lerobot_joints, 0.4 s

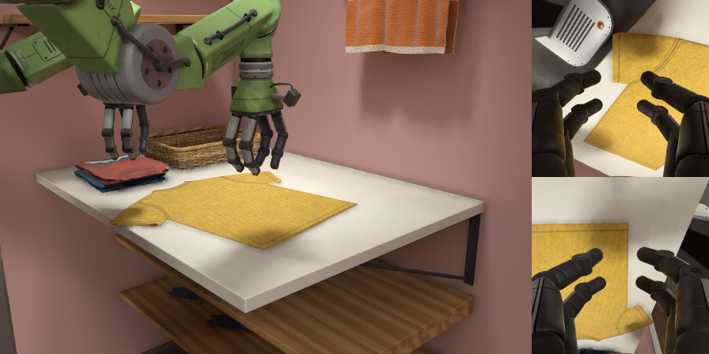R joints -17 -42 77 73 128 138 -43, 382 -104 957, 0 0 -100, -99 -14 0, 36, tips 18 -26 147, 18 26 146, -18 26 146, -18 -26 146. L joints -11 -50 50 115 118 151 -12, 276 161 956, 0 0 -100, 77 64 0, 42, tips 18 29 147, 18 -29 147, -18 -29 147, -18 28 147. Torso joints 806. Base. Camera -242 -797 1193, 66 70 -27, 73 -68 -1
{"right_j1.pos": -17.2, "right_j2.pos": -41.9, "right_j3.pos": 76.8, "right_j4.pos": 72.9, "right_j5.pos": 127.7, "right_j6.pos": 137.7, "right_j7.pos": -42.9, "right_grip.pos": 28, "right_thumb_x.pos": 18.4, "right_thumb_y.pos": -25.8, "right_thumb_z.pos": 146.8, "right_index_x.pos": 18.4, "right_index_y.pos": 25.7, "right_index_z.pos": 146.1, "right_middle_x.pos": -18.4, "right_middle_y.pos": 25.7, "right_middle_z.pos": 146.1, "right_ring_x.pos": -18.4, "right_ring_y.pos": -25.7, "right_ring_z.pos": 146.1, "left_j1.pos": -10.5, "left_j2.pos": -50.4, "left_j3.pos": 49.8, "left_j4.pos": 114.7, "left_j5.pos": 117.6, "left_j6.pos": 150.9, "left_j7.pos": -12.1, "left_grip.pos": 33, "left_thumb_x.pos": 18.4, "left_thumb_y.pos": 28.9, "left_thumb_z.pos": 146.5, "left_index_x.pos": 18.4, "left_index_y.pos": -28.7, "left_index_z.pos": 146.5, "left_middle_x.pos": -18.4, "left_middle_y.pos": -28.7, "left_middle_z.pos": 146.5, "left_ring_x.pos": -18.4, "left_ring_y.pos": 28.5, "left_ring_z.pos": 146.6, "t1.pos": 806.2, "forward.pos": 0.0, "left.pos": 0.0, "turn_left.pos": 0.0}

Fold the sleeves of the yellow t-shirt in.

{"right_j1.pos": -17.2, "right_j2.pos": -42.2, "right_j3.pos": 77.4, "right_j4.pos": 72.6, "right_j5.pos": 127.5, "right_j6.pos": 137.9, "right_j7.pos": -43.0, "right_grip.pos": 28, "right_thumb_x.pos": 18.4, "right_thumb_y.pos": -25.9, "right_thumb_z.pos": 146.1, "right_index_x.pos": 18.4, "right_index_y.pos": 26.0, "right_index_z.pos": 146.2, "right_middle_x.pos": -18.4, "right_middle_y.pos": 26.0, "right_middle_z.pos": 146.2, "right_ring_x.pos": -18.4, "right_ring_y.pos": -26.0, "right_ring_z.pos": 146.2, "left_j1.pos": -10.5, "left_j2.pos": -50.9, "left_j3.pos": 50.6, "left_j4.pos": 114.5, "left_j5.pos": 117.3, "left_j6.pos": 151.2, "left_j7.pos": -12.3, "left_grip.pos": 33, "left_thumb_x.pos": 18.4, "left_thumb_y.pos": 28.7, "left_thumb_z.pos": 146.5, "left_index_x.pos": 18.4, "left_index_y.pos": -29.0, "left_index_z.pos": 146.5, "left_middle_x.pos": -18.4, "left_middle_y.pos": -29.0, "left_middle_z.pos": 146.5, "left_ring_x.pos": -18.4, "left_ring_y.pos": 28.0, "left_ring_z.pos": 146.8, "t1.pos": 773.4, "forward.pos": -0.1, "left.pos": 0.0, "turn_left.pos": 0.0}
